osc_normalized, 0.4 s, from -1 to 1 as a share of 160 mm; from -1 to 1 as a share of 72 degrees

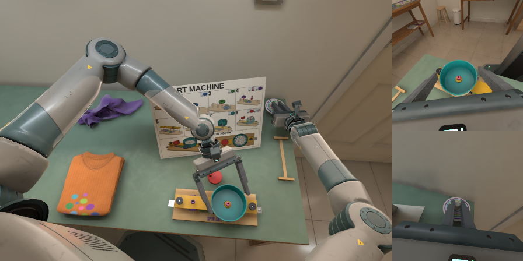R 900 -136 53, 72 48 -50, 56 -83 0, 16. L 407 -139 101, -43 -63 -64, -83 56 1, 128. Base. Camera 217 -143 832, 43 27 -86, 52 -86 -2

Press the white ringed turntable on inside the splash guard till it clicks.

[-0.444, -0.196, 0.283, -0.002, -0.004, 0.111, 1.00, 0.140, 0.262, 0.146, -0.014, 0.001, 0.178, -0.77, 0.000, 0.000, 0.000]
